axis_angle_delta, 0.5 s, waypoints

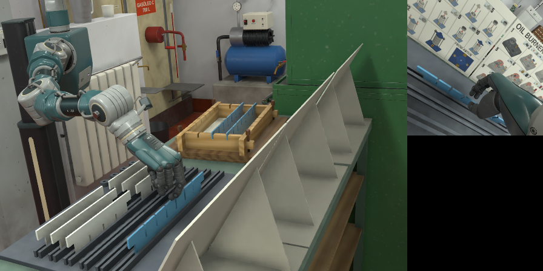R 520 -711 92, 0 3 -100, 94 -35 -1, 12, tips 15 33 124, 24 60 126, 7 61 126, -10 40 66, -21 39 60. Base. Camera 719 -1637 551, -11 94 -34, 99 9 -7

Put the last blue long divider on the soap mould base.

position: 0.3 -0.2 -2.3; rotation: -0.95 -0.07 -0.31 1.6; gripper: 1.2; thumb: 0.0 0.0 0.0; index: 0.0 0.0 0.0; middle: 0.0 0.0 0.0; ring: 0.0 0.0 -0.1; little: 0.0 0.0 0.0
